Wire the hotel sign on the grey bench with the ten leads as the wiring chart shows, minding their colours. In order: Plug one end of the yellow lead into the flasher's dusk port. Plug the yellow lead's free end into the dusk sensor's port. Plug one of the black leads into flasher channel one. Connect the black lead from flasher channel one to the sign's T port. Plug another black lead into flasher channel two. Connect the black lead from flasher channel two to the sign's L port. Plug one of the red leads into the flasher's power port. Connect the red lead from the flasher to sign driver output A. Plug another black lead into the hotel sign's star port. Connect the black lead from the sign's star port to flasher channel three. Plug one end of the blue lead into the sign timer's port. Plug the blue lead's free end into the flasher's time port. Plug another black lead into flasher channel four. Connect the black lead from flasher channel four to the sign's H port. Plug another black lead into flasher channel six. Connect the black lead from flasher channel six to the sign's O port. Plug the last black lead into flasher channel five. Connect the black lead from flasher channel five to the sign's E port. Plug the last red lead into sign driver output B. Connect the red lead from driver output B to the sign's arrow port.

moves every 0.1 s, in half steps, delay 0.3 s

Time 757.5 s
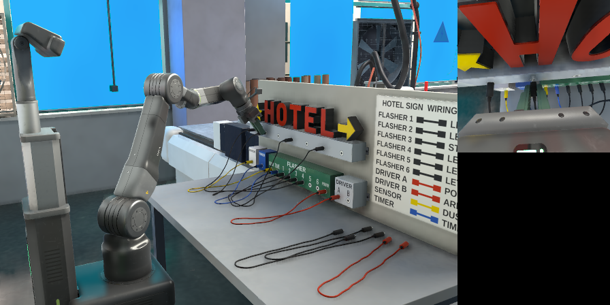C513 R534586696552582526545500411012e446531609

hold
hold
R508496503505500496500
R498498496503500496510
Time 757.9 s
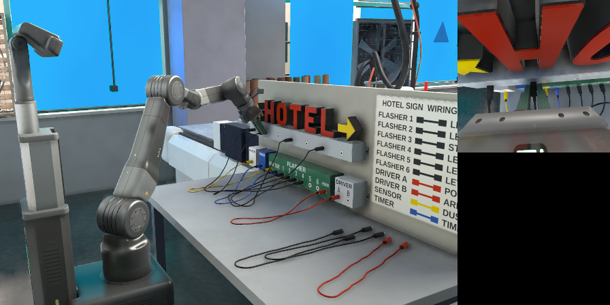C513 R535586697551583525544500410012e448533611

R496498495501500497509
hold
hold
R498496496
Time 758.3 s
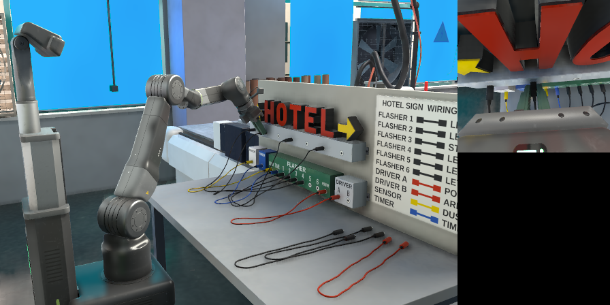C513 R535586697551582525544500410012e447532611

hold
hold
hold
hold
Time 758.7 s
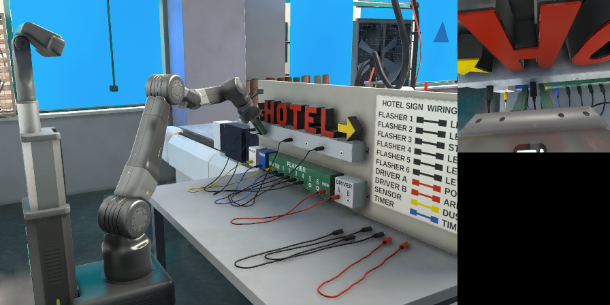C513 R535586697552582525544500410021e447532610

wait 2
R492492493
R483484488
R472472480
R467466469
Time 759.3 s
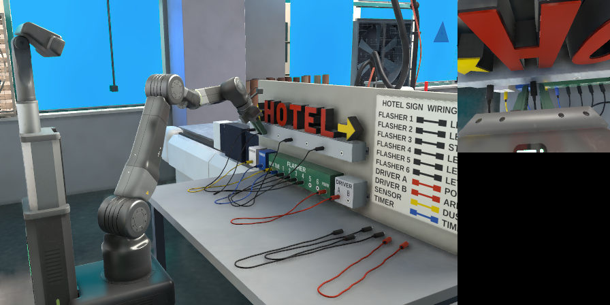C513 R534586697552582525544500410021e447532610

R469466451
R476474434
R492486419
R507498410
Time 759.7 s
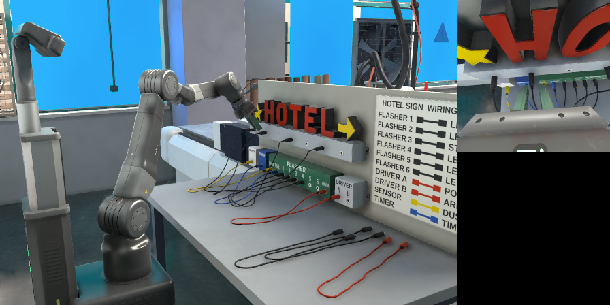C513 R528580691552582525544500410021e443528605

R520506405
R529512401
R531514400
R531514400
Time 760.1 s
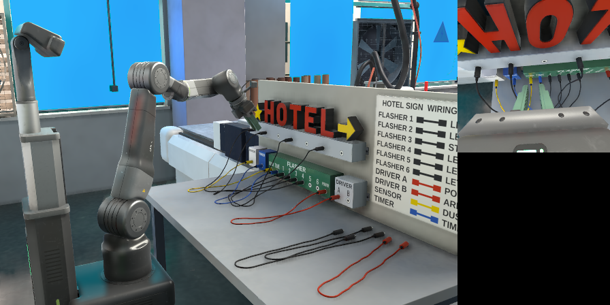C513 R528578674552582526544500410021e437522592

R531514400
R532514402500500500500
R532516402
R530516403
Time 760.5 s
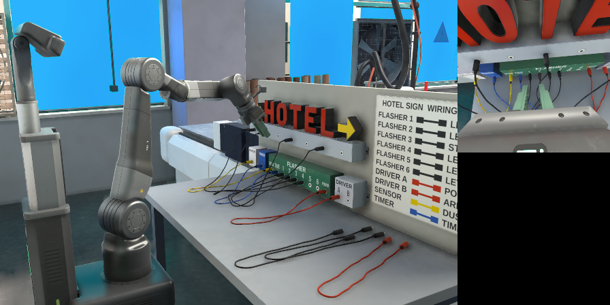C513 R535581652552582526545500410021e435519580

R530514403
R532514402
R532516402
R532514402
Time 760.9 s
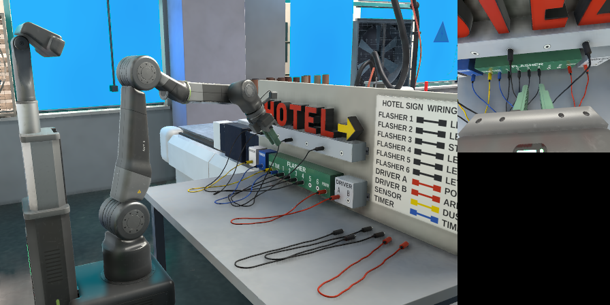C513 R542585630551582526545500411021e433517572

R530514403
R531516405
R535522407
R542526413
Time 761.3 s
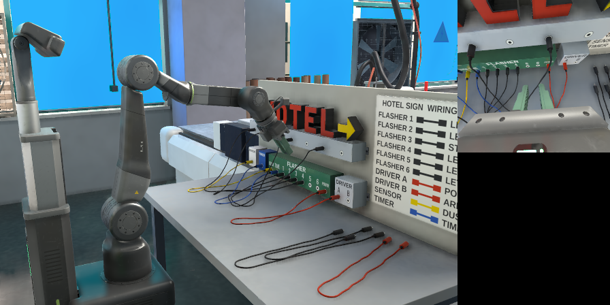C513 R550588609551582526545500411021e434517568

R547534419
R552540425
R555548431
R557550434
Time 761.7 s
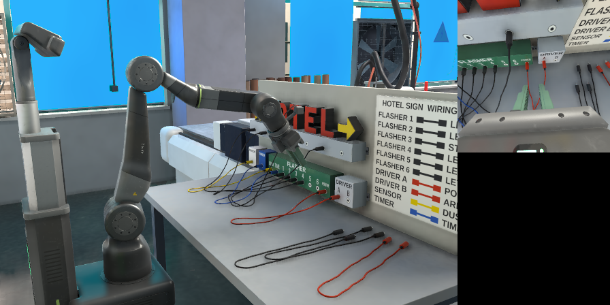C513 R559594588551582526545500411021e439517566

R559552435
R559552435
R558550436
R558550436
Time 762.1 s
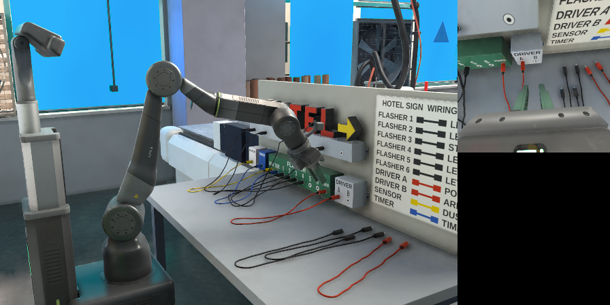C513 R572605573551582526545500411021e453521564

R557552443
R553550454
R545544469
R535536481
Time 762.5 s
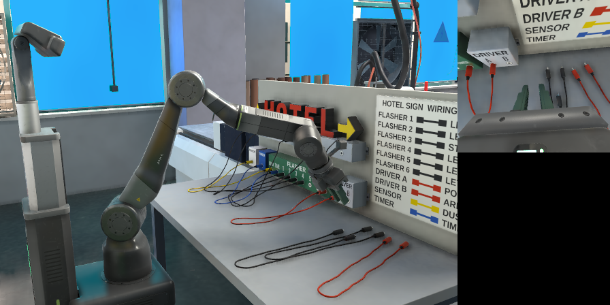C513 R585617559551582526545501411021e470528560

R523524493
R512514501
R504506503
R501502502
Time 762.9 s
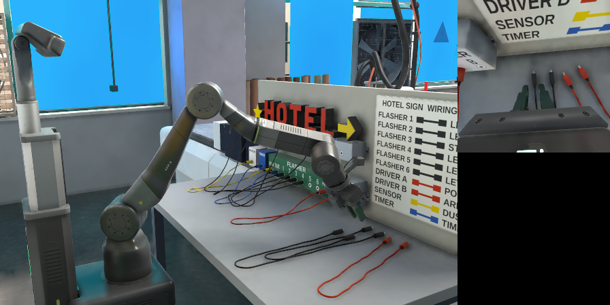C513 R595626553551582526545500411021e482536557

hold
hold
hold
hold
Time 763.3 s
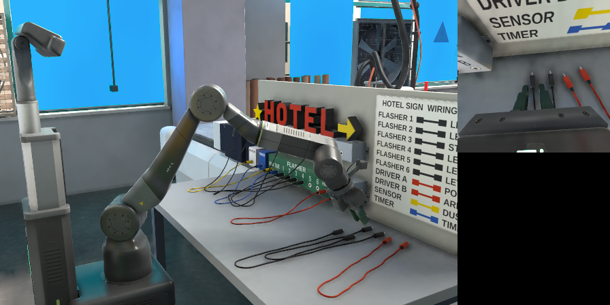C513 R597628553551582526545500410021e485538557

hold
R497496504
R496496506
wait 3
R504508503
R512520507
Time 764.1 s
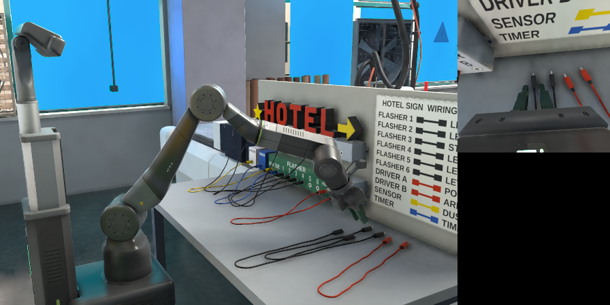C513 R596628553551582526545500410021e484538557

R519530511
R517530512
R513524509
R507514505
R502506504
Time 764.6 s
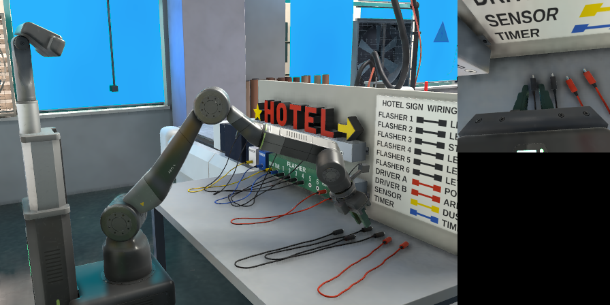C513 R599632555551582526545500410021e488541557

hold
hold
R497498499500500500479
hold
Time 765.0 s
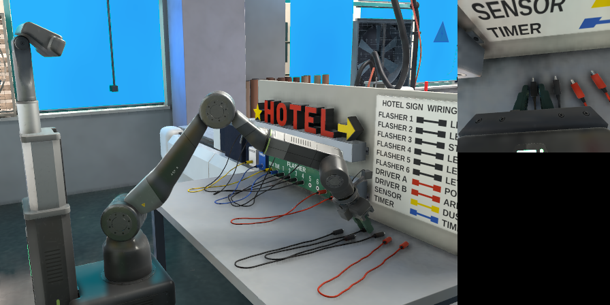C513 R602636556551582526545500410021e491543558

hold
hold
hold
hold
hold
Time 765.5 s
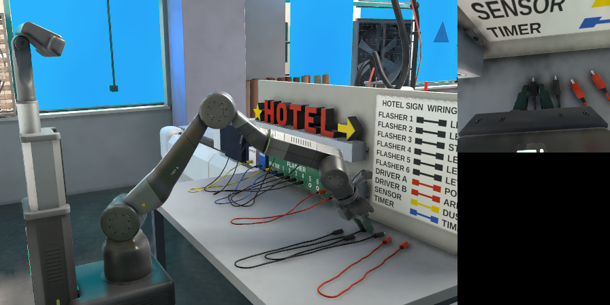C513 R602636556551582526545500410020e491543558

hold
R492488497
R487478495
R475464494
R467450496
R458434505
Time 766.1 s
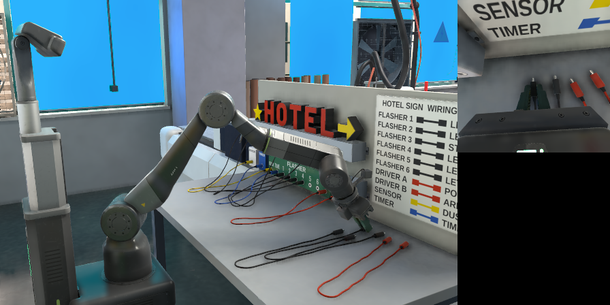C513 R601635555551582526545500410013e490543558

R453426518
R454420534
R457420548
R457428561
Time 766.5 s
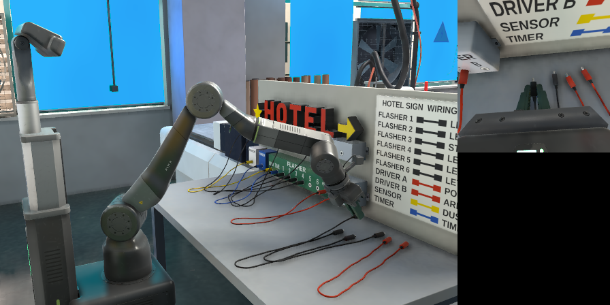C513 R595625555552582526544500410013e482536558

R456438569
R455454576
R452470584
R453488590
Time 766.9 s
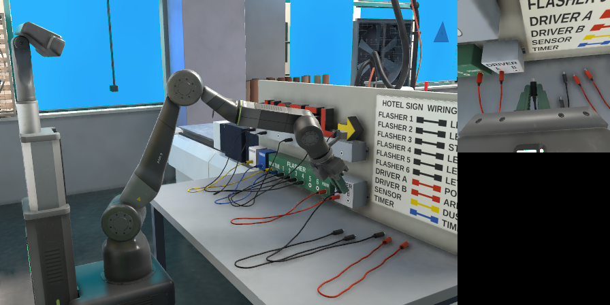C513 R584607567551582526544500410013e468528562

R452502593
R451516591
R454528587
R459540580
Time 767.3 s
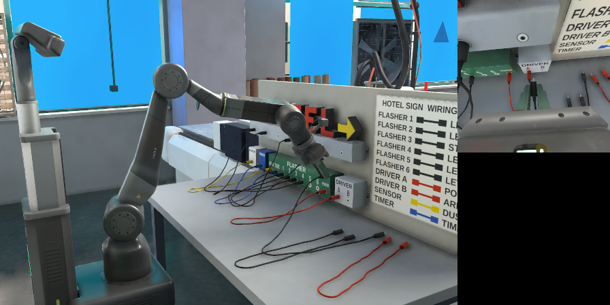C513 R574602586551582525544500410013e457523567

R466548572
R482552558
R496550546
R509542531
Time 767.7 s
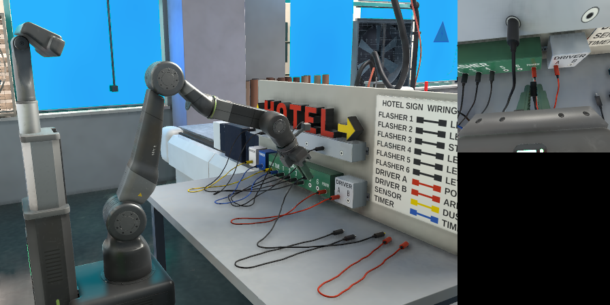C513 R564610605551582525544500410013e452522573

R516534519
R513524509
R509512505
R504504503
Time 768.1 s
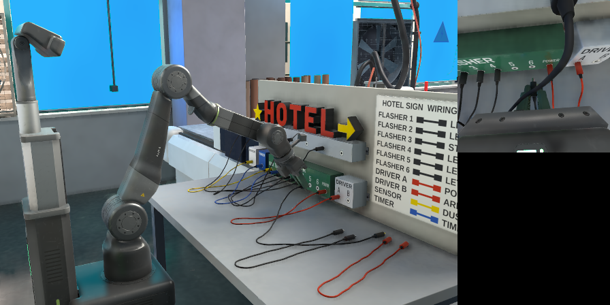C513 R565620614551582526545500410013e456524578

hold
hold
hold
hold
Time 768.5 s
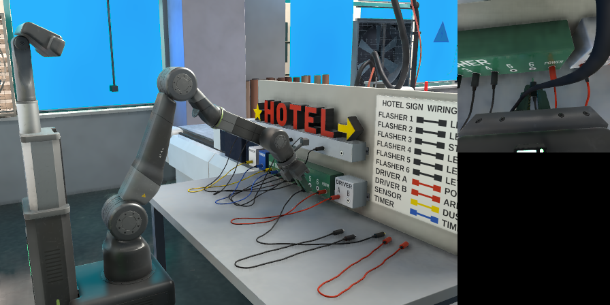C513 R567623615551582526545500410013e460526580

hold
R499500498
hold
R499498498
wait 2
R503498501
R509498505
